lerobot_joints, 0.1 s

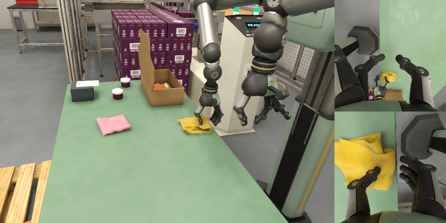R joints 82 14 -124 95 -55 -9 -10, 432 -62 21, -3 1 -100, -100 0 3, 44, tips 0 -32 145, 23 30 147, 0 30 147, -23 29 147. L joints 115 52 -125 115 -71 8 -30, 474 296 240, -1 1 -100, 100 1 -1, 24, tips 0 22 145, 23 -103 129, 0 -20 147, -23 -102 129. Torso joints 894. Base. Camera 874 817 587, -24 -84 -48, -97 25 4
{"right_j1.pos": 82.1, "right_j2.pos": 14.1, "right_j3.pos": -123.5, "right_j4.pos": 95.2, "right_j5.pos": -54.7, "right_j6.pos": -9.3, "right_j7.pos": -10.1, "right_grip.pos": 35, "right_thumb_x.pos": 0.0, "right_thumb_y.pos": -31.5, "right_thumb_z.pos": 145.0, "right_index_x.pos": 23.0, "right_index_y.pos": 30.1, "right_index_z.pos": 146.7, "right_middle_x.pos": 0.0, "right_middle_y.pos": 30.1, "right_middle_z.pos": 146.7, "right_ring_x.pos": -23.0, "right_ring_y.pos": 29.4, "right_ring_z.pos": 146.9, "left_j1.pos": 114.6, "left_j2.pos": 51.8, "left_j3.pos": -124.6, "left_j4.pos": 114.5, "left_j5.pos": -71.0, "left_j6.pos": 7.5, "left_j7.pos": -29.9, "left_grip.pos": 19, "left_thumb_x.pos": 0.0, "left_thumb_y.pos": 21.9, "left_thumb_z.pos": 145.1, "left_index_x.pos": 23.0, "left_index_y.pos": -102.9, "left_index_z.pos": 128.9, "left_middle_x.pos": 0.0, "left_middle_y.pos": -19.9, "left_middle_z.pos": 146.5, "left_ring_x.pos": -23.0, "left_ring_y.pos": -102.4, "left_ring_z.pos": 129.1, "t1.pos": 894.3, "forward.pos": 0.0, "left.pos": 0.0, "turn_left.pos": 0.0}

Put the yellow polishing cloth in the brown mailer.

{"right_j1.pos": 81.7, "right_j2.pos": 14.6, "right_j3.pos": -124.5, "right_j4.pos": 98.5, "right_j5.pos": -53.5, "right_j6.pos": -16.1, "right_j7.pos": -8.1, "right_grip.pos": 34, "right_thumb_x.pos": 0.0, "right_thumb_y.pos": -30.3, "right_thumb_z.pos": 145.0, "right_index_x.pos": 23.0, "right_index_y.pos": 30.2, "right_index_z.pos": 146.6, "right_middle_x.pos": 0.0, "right_middle_y.pos": 30.2, "right_middle_z.pos": 146.7, "right_ring_x.pos": -23.0, "right_ring_y.pos": 29.2, "right_ring_z.pos": 146.9, "left_j1.pos": 114.7, "left_j2.pos": 51.8, "left_j3.pos": -124.6, "left_j4.pos": 114.6, "left_j5.pos": -71.0, "left_j6.pos": 7.5, "left_j7.pos": -29.9, "left_grip.pos": 19, "left_thumb_x.pos": 0.0, "left_thumb_y.pos": 22.2, "left_thumb_z.pos": 145.3, "left_index_x.pos": 23.0, "left_index_y.pos": -102.9, "left_index_z.pos": 129.0, "left_middle_x.pos": 0.0, "left_middle_y.pos": -19.7, "left_middle_z.pos": 146.6, "left_ring_x.pos": -23.0, "left_ring_y.pos": -102.7, "left_ring_z.pos": 128.9, "t1.pos": 894.2, "forward.pos": -0.1, "left.pos": 0.0, "turn_left.pos": 0.0}
